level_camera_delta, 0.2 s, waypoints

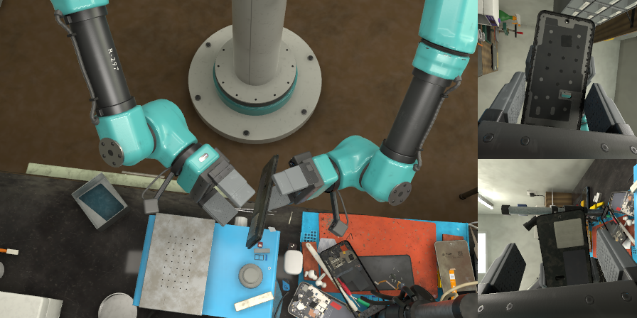R -12 809 198, 71 14 -69, -28 95 -10, 89. L 58 838 229, -88 -28 -39, 26 -96 9, 74. Camera 1838, 0 94 33, 100 0 0

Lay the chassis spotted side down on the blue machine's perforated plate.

R503502499500500500497 L500500500500500500490
